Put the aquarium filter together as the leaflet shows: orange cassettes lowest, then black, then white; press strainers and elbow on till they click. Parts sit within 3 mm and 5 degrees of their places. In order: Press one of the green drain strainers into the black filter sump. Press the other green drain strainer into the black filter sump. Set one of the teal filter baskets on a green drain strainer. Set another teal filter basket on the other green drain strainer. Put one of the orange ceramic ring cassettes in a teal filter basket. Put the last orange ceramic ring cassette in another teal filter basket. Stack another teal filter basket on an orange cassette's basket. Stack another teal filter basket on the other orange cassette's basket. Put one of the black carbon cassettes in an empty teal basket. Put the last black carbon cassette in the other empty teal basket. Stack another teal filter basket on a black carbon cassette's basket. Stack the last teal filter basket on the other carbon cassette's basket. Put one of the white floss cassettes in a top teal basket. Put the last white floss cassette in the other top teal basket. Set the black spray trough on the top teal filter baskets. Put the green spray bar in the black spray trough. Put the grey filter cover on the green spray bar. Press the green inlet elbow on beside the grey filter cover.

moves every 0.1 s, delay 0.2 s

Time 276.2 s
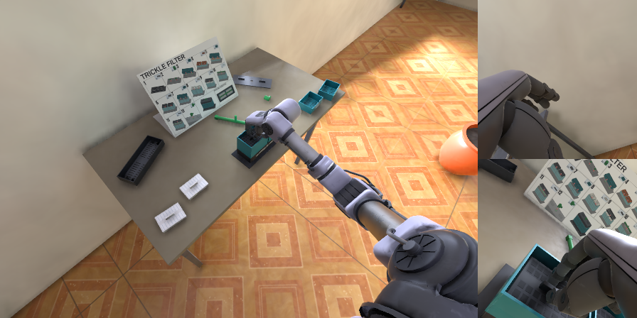C557 R515672387498600502426498567000t514541624i521555625m505555625r488542556l472540551e579636304 L368628218465593505583534455096t515512623i526395624m505394625r484394622l460398603e443646158 E454557

hold
Rt505526488i499485493m500488493r500501499
R500500500t502509497i500495498m500496498r500501500
R500499500t500499500i500501500m500501500r500499500
Rr500499501
R500499500
R500498500t500500499i500501500m500501500
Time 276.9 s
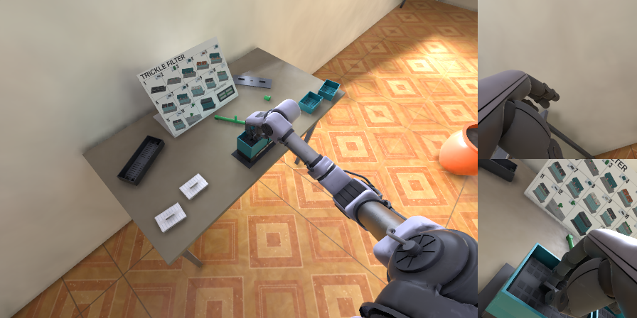C557 R515673387498600502426498567003t515538624i521557626m505557625r488542556l472540551e579636304 L368628218465593505583534455096t515512623i526395624m505394625r484394622l460398603e443646158 E454557

R500497500t500498500i500503500m500503500
R500496500t500493500i501507500m500507500r500499502l500499502
R500492500t500492500r500499505l500499504
R500486500t500495500i500503500m500503500r500499505l501498505
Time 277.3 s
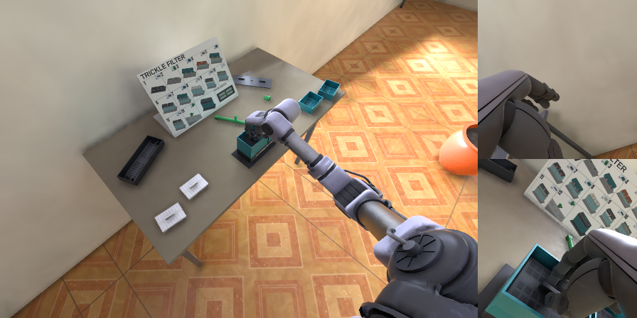C557 R515672387498600502426498567006t515537624i521558626m505558625r488542557l472540551e579636304 L368628218465593505583534455096t515512623i526395624m505394625r484394622l460398603e443645158 E454557

R500479500r500499506l500499505
R500474500l500499504
R500477500r500500503
R500482500
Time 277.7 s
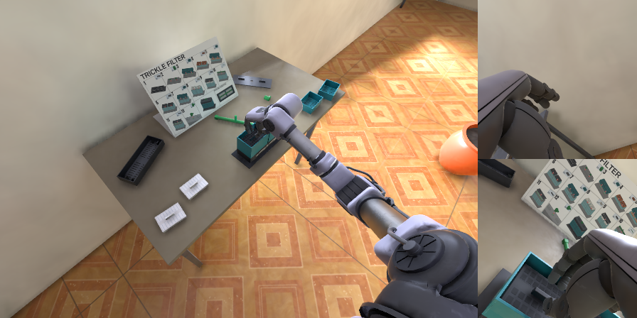C557 R515665387498600502426498567018t514530624i522564626m505564625r489540564l473538557e580635306 L368628218465593505583534455096t515512623i526395624m505394625r484394622l460398603e443645158 E454557

R500491500l500500501
hold
hold
B500499500
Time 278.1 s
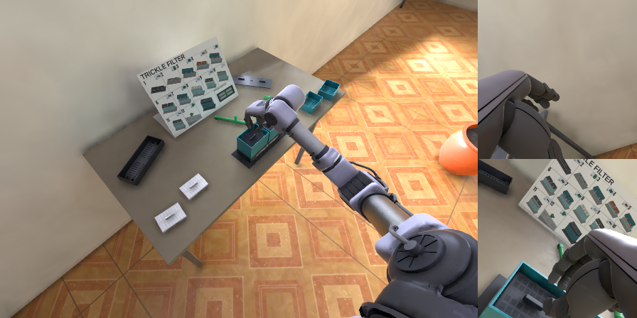C557 R515659387498600502426498567018t514530624i522563626m505564625r489540566l473537559e582632308 L368628218465593505583534455096t515512623i526395624m505394625r484394622l460398603e443645158 E454557

B499495501
B497487503
B496478506
B494468508
B492460510
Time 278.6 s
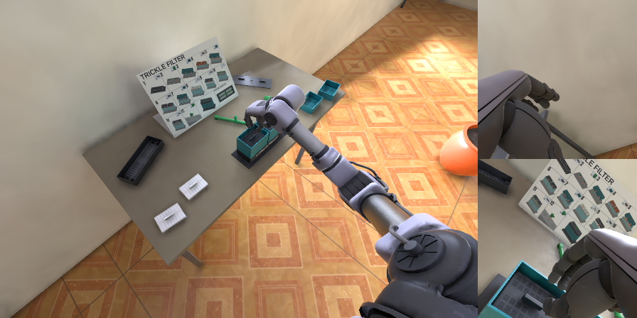C557 R515659387498600502426498567018t514530624i522563626m505564625r489540566l473537560e582632309 L368627218464593505583534455096t515512623i526395624m505394625r484394622l460398603e444645158 E454557

B490452512
B489446514
B488440515
B488436516
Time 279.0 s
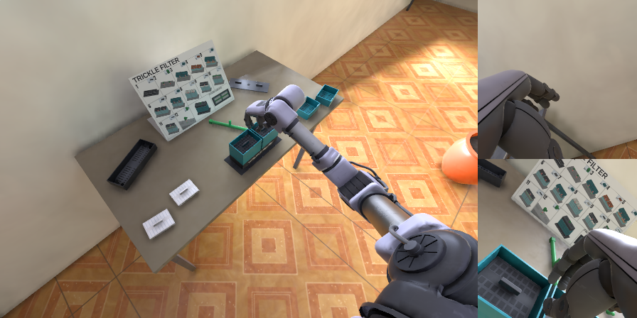C557 R515659387498600502426498567018t514530624i522563626m505564625r489540566l473537560e582632308 L368628218465593505583534455096t515512623i526395624m505394625r484394622l460398603e443645158 E454557

B487432517
B486429518
B486428518
B486428518
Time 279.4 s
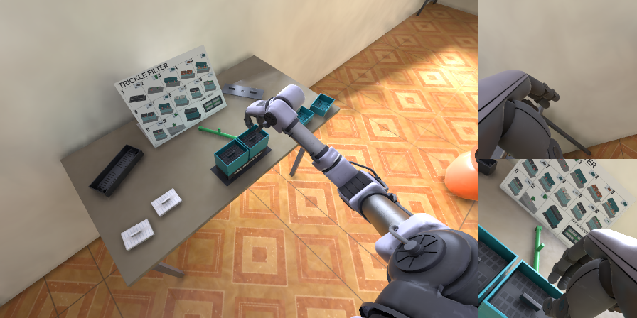C557 R515659387498600502426498567018t514530624i522563626m505564625r489540566l473537560e582632308 L368627218465593505583534455096t515512623i526395624m505394625r484394622l460398603e443645158 E454557

B487432517
B487433517
B488437516
B489443514
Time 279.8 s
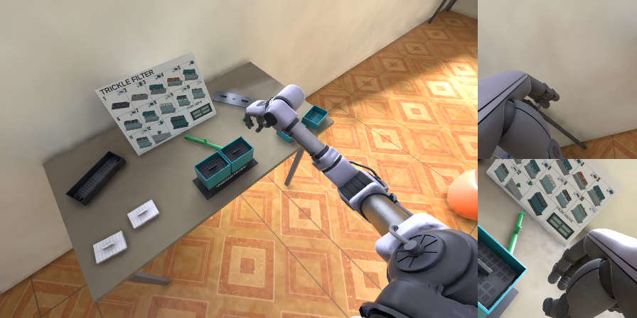C557 R515659387498600502426498567018t514530624i522563626m505564625r489540566l473537560e582632308 L368628218465593505583534455096t515512623i526395624m505394625r484394622l460398603e443645158 E454557

B490450513
B491457511
B492464509
B494473507
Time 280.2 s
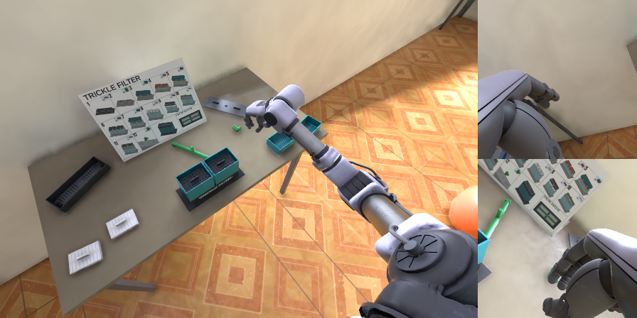C557 R515659387498600502426498567018t514530624i522563626m505564625r489540566l473537560e581632308 L368628218465593505583534455096t515512623i526395624m505394625r484394622l460398603e443646158 E454557

B497483505
B499492502
hold
hold
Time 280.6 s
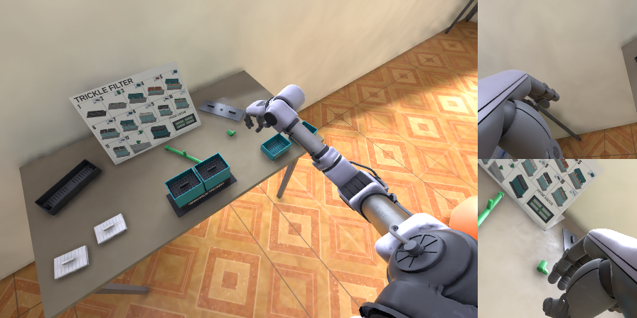C557 R515659388499600502426498567018t514530624i522563626m505564625r489540566l473537560e581632308 L369628218465593505583534455096t515512623i526395624m505394625r484394622l460398603e443646158 E454557

hold
hold
hold
R505501502t501497500i500503500m500503500
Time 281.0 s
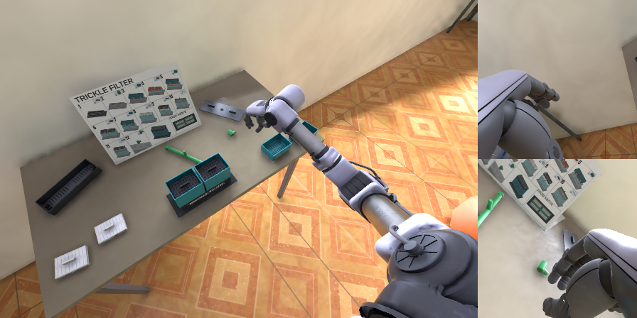C557 R515659387498600502426498567018t514530624i522563626m505564625r489540566l473537560e582632308 L368628218465593505583534455096t515512623i526395624m505394625r484394622l460398603e443645158 E454557

R511503504t501493500i501507500m500506500
R519505506t500490500i501509500m500509500
R523506508t500489500i501510500m500510500
R528507510500501500500t500489500i501510500m500511500
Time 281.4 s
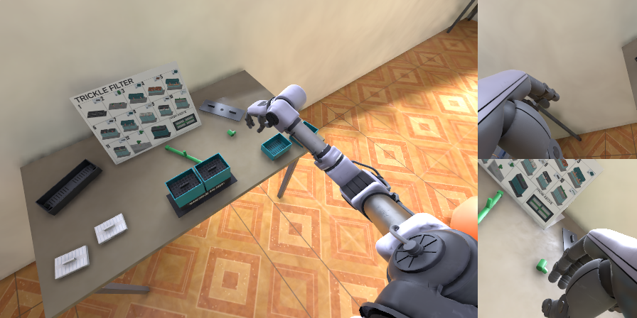C557 R517660388498600502426498567024t515527624i522567626m505567625r489540566l473537560e584631308 L368628218465593505583534455096t515512623i526395624m505394625r484394622l460398603e443645158 E454557

R531509511t500489500i501511500m500511500
R536510512t500489500i501511500m500511500
R538510513500501500500t500489500i501511500m500511500
R540511514499501499500t500489500i501510500m500511500
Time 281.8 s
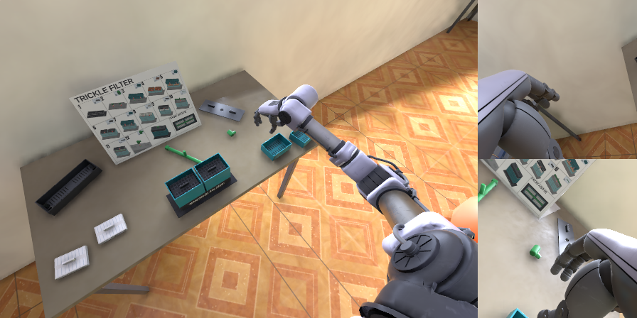C557 R528663392499600501427498568052t515513624i523580626m505580625r489540566l473537560e594625309 L368628218465593505583534455096t515512623i526395624m505394625r484394622l460398603e443645158 E454557

R540512514t500489500i501510500m500511500
R539512513t500489500i501508500m500510500
R539512513500501500500i501507500m500507500
R538512513
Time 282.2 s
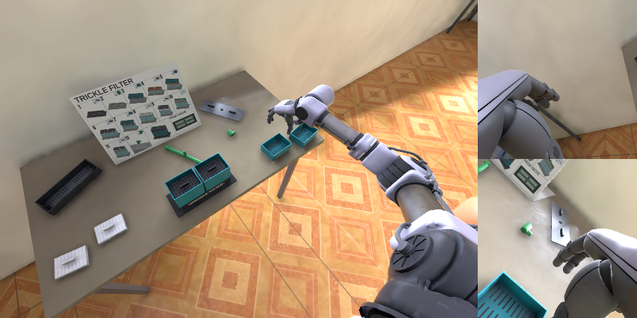C557 R544667397499600500427499568080t515499624i525594626m505595625r489540566l473537560e603617311 L368628218465593505583534455096t515512623i526395624m505394625r484394622l460398603e443645158 E454557

R537512513500501500500
R534512512500501499500
R531512511
R525512508
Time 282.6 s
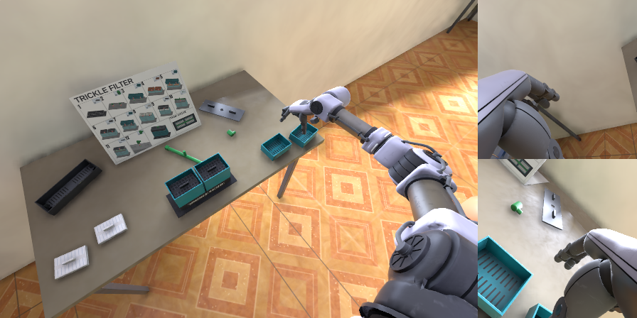C557 R558672402499600500428499569095t515492624i526602626m505601625r489540566l473537560e607611312 L368628218465593505583534455096t515512623i526395624m505394625r484394622l460398603e443645158 E454557

R521512507
R516512505
R512511505500501500500
R508509503
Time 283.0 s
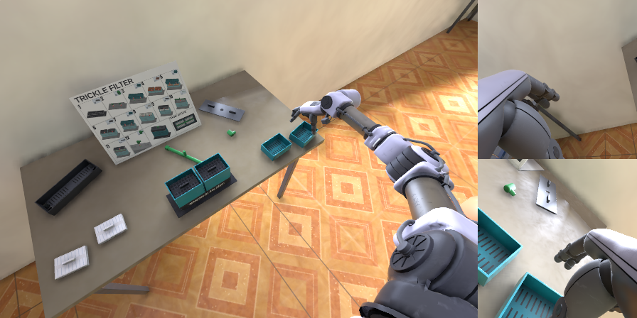C557 R572677407500600500428500570094t515492624i525601626m505602625r489540566l473537560e605611313 L368628218465593505583534455096t515512623i526395624m505394625r484394622l460398603e443645158 E454557

R504508501
R502505500
hold
hold
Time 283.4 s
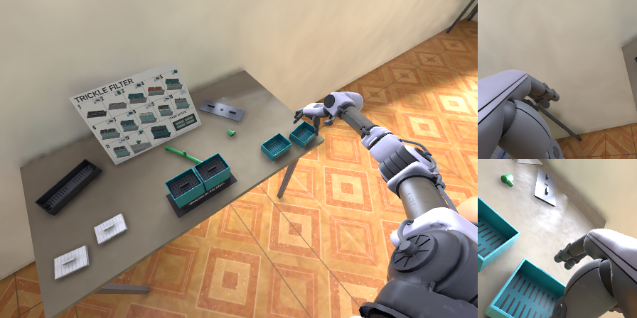C557 R575681408499600500429500570094t515492624i525601626m505602625r489540566l473537560e602613314 L368628218465593505583534455096t515512623i526395624m505394625r484394622l460398603e443646158 E454557

hold
R500508501500500499500t500502500i500499500m500498500
R500516501t500503501i500501500
R499520500t500510502i500497500m500494500r500500499l500501498
R500518499t500500499i500499500m500499500r500500501l500501500
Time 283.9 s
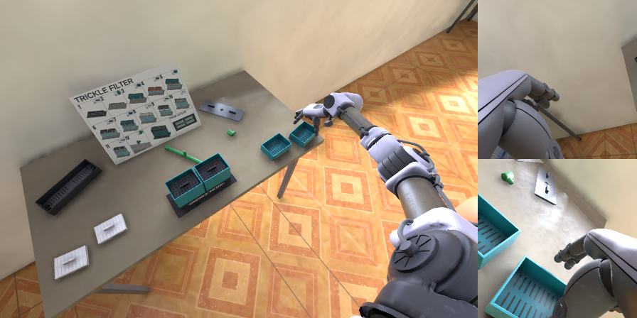C557 R575682408500600500429500570094t515492624i525601626m505602625r489540566l473537560e600614314 L368628218465593505583534455096t515512623i526395624m505394625r484394622l460398603e443645158 E454557

R500514500t500503500i500499500m500498500r500499500
R500508500t500495499m500503500r500500501l500500501
R500504500m500502500
hold
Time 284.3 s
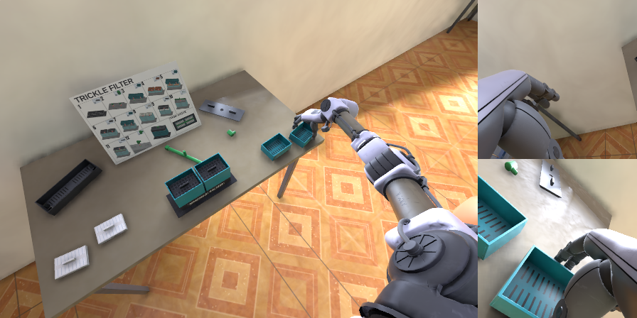C557 R575690408500600500429500570086t515497625i525599626m505598625r489540566l473538559e595617316 L368628218465593505583534455096t515512623i526395624m505394625r484394622l460398603e443645158 E454557

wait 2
Rt500503500i500498500m500497500
Rt500504500i500497500m500495500
Rt500504500i500497500m500495500
Rt500504500i500497500m500495500
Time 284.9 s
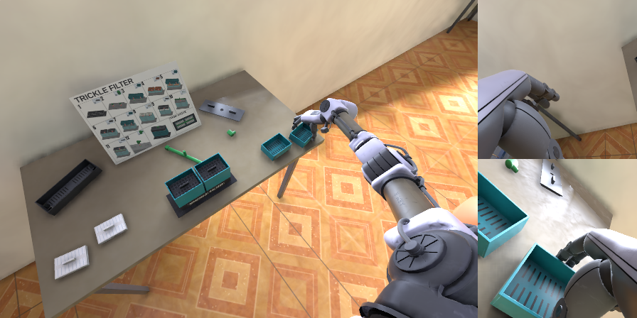C557 R575691408500600500429500570091t515494625i525599626m505599625r489540566l473538559e594618316 L368628218465593505583534455096t515512623i526395624m505394625r484394622l460398603e443646158 E454557

Rt500504500m500495500
Rt500503500i500497500m500495500
Rt500499500i500498499m500501500
Ri500498499m500501500
Ri500497500
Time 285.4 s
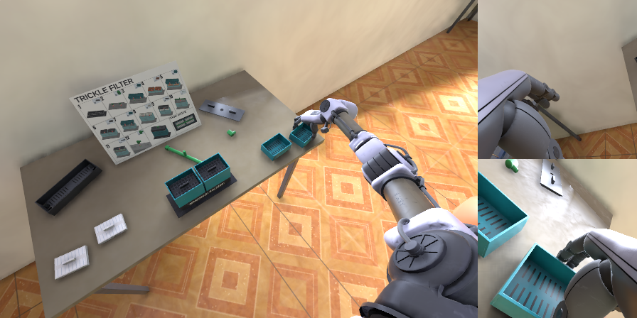C557 R575691408500600500429500570078t515500625i525593626m505592625r489540566l473538559e594618316 L368628218465593505583534455096t515512623i526395624m505394625r484394622l460398603e443646158 E454557

Ri499494500
Rt500505501i500497501m500497500r500500499
Rt500516501i500493501m500493500r500500497l500500498
Rt501526500i499489500m500489499
Rt501526500i499487500m500489499r500500497l500500497
R500496500i499486500m500488499r500500497
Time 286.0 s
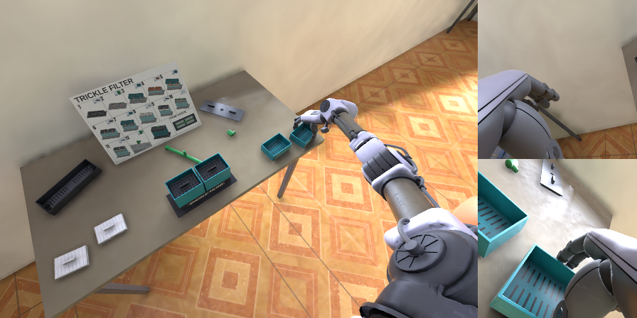C557 R575691408500600500429500570077t515499625i524591626m505592625r489540566l473538559e594618316 L368628218465593505583534455096t515512623i526395624m505394625r484394622l460398603e443645158 E454557

R500489500t502524500r500500497l500500498
R500477500r500500497l500500498
R498466499r500501497l500500498
R490460494499501500500
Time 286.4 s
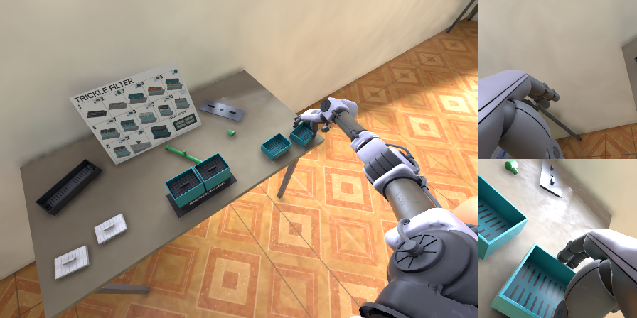C557 R575689408500600500429500570074t514501625i524591626m505591625r489540561l473538556e596617315 L368628218465593505583534455096t515512623i526395624m505394625r484394622l460398603e443645158 E454557

R476461486499502500500r500501498l500501498
R464468479
R457475475500502501500r500501498l500501498
R453478473500502501500
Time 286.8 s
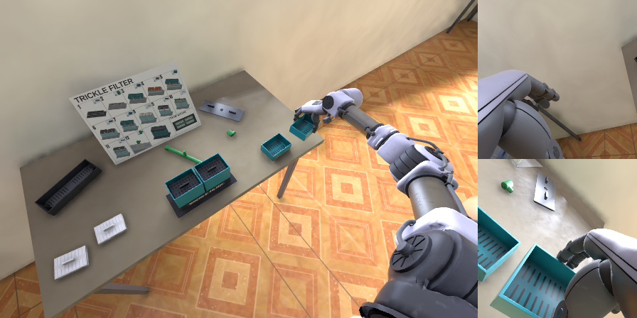C557 R571674405501600500430501571074t514501625i524590626m505591625r488541558l473538554e608609312 L368628218465593505583534455096t515512623i526395624m505394625r484394622l460398603e443645158 E454557

R452481473499502501500
R453483473499502501500t503524500r500501499l500501499
R452485473499503501500
R453486473500503500500
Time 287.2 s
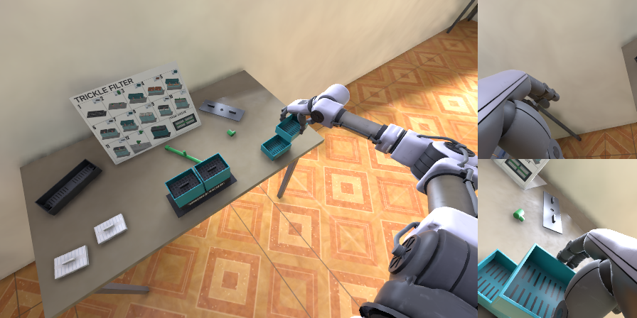C557 R552664395501600500432501573074t514501625i524590626m505591625r488542556l472539552e614604310 L368628218465593505583534455096t515512623i526395624m505394625r484394622l460398603e443646158 E454557

R452487473500502500500
R452488473500502500500
R451488472500502500500
R451489472500502500500
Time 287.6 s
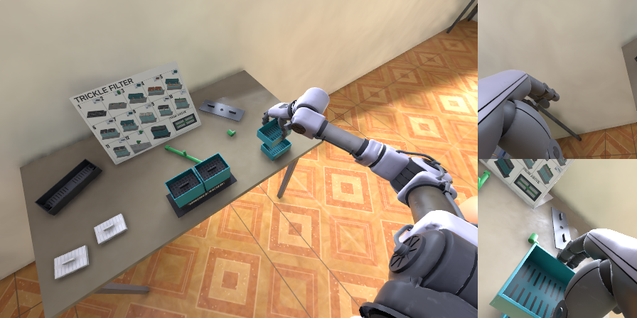C557 R533658383501600500435501576074t515501625i524590626m505591625r488543555l472540551e606618307 L368628218464593505583534455096t515512623i526395624m505394625r484394622l460398603e443646158 E454557

R451490472500502500500
R452491473499502500500
R451492472499502500500
R450493472500502500500
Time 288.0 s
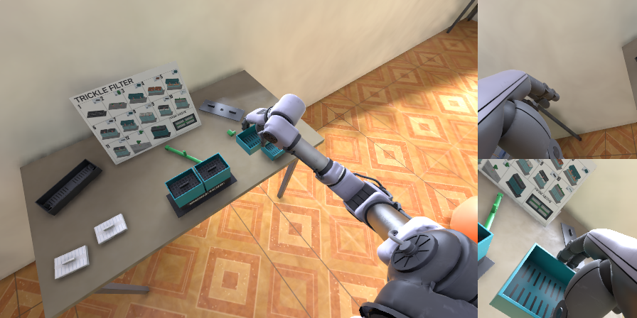C557 R512654372500600500437500578074t515501625i524590626m505591625r488543555l472540551e582638301 L368628218464593505583534455096t515512623i526395624m505394625r484394622l460398603e443646158 E454557

R450495471500502500500
R454499473500502499500
R458504476
R465509480500501499500
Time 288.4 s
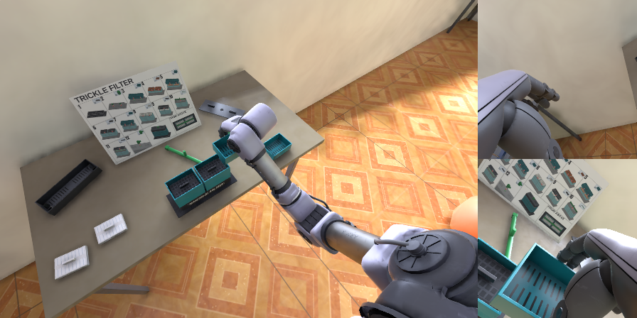C557 R492651360500600500440500580074t515501625i524590626m505591625r488543555l472540551e549647289 L368628218464593505583534455096t515512623i526395624m505394625r484394622l460398603e443646158 E454557

R476515486500501500500
R486517492
R494516496
R498510499t501524500
